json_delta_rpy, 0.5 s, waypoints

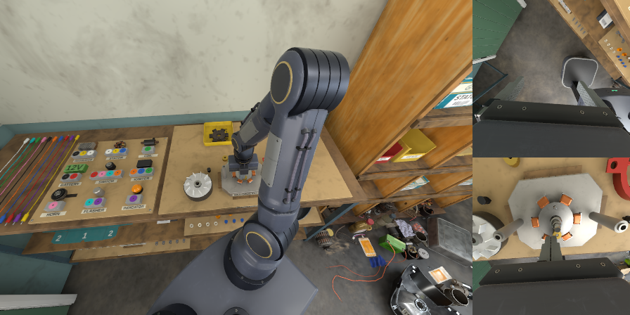R 301 -339 103, 1 0 -100, -61 -79 -1, 0. L 326 441 327, 0 0 -100, 0 -100 0, 110. Base. Head -43 52. Camera 27 -51 739, 45 -42 -79, -68 -73 0

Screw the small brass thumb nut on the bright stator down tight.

{"right": {"position": {"x": -2.6, "y": -11.2, "z": -4.8}, "rotation": {"roll": 0.0, "pitch": 0.1, "yaw": 0.0}, "grip": 0.05}, "left": {"position": {"x": 0.4, "y": 0.1, "z": -0.4}}, "base": {"forward": 0.2, "left": 0.1, "turn_left": 0.0}}
